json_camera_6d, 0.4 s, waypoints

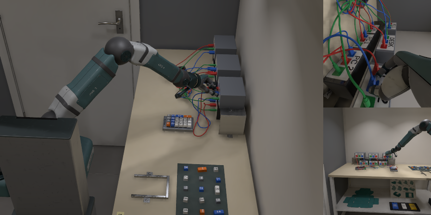R 243 -68 1819, 74 58 34, 19 -66 72, 4, tips 11 34 124, 16 62 125, 7 45 63. Base. Camera 1184, 0 -80 -60
{"arm": {"position": [0.243, -0.068, 1.819], "rotation": [-0.644, 0.469, 0.605, 0.194, -0.665, 0.721], "gripper": 0.004, "thumb": [0.011, 0.034, 0.124], "index": [0.016, 0.062, 0.125], "middle": [0.007, 0.045, 0.063]}, "base": [0.000, 0.000, 0.000]}

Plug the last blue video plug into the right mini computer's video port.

{"arm": {"position": [0.243, -0.069, 1.818], "rotation": [-0.642, 0.469, 0.607, 0.196, -0.665, 0.721], "gripper": 0.005, "thumb": [0.012, 0.032, 0.124], "index": [0.016, 0.064, 0.125], "middle": [0.007, 0.045, 0.063]}, "base": [0.000, 0.000, 0.001]}
